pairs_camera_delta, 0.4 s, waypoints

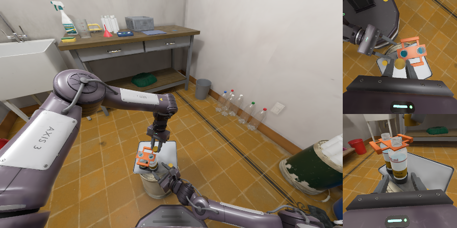R -72 315 652, -66 -17 74, 70 -49 51, 61. L -84 184 613, -19 91 38, -89 -32 33, 30. Base. Camera 1150, 0 -72 -69

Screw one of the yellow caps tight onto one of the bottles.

R: position x=+1 y=+1 z=+0 rotation rx=+0.1 ry=+0.4 rz=+0.3 | L: position x=-28 y=-1 z=+4 rotation rx=-0.2 ry=-21.2 rz=-20.7 grip=-9 | base forward=+0 left=+0 turn_left=+0.0
